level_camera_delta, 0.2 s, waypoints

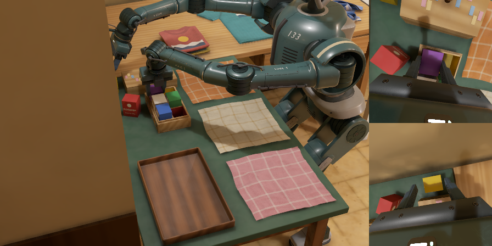R -313 951 1510, -45 88 -14, -31 -1 95, 69. L -137 992 1404, -10 95 28, 96 1 29, 45. Base. Camera 1062, -2 63 77, 100 3 0

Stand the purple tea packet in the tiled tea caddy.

L500503500500500500499 B500500500
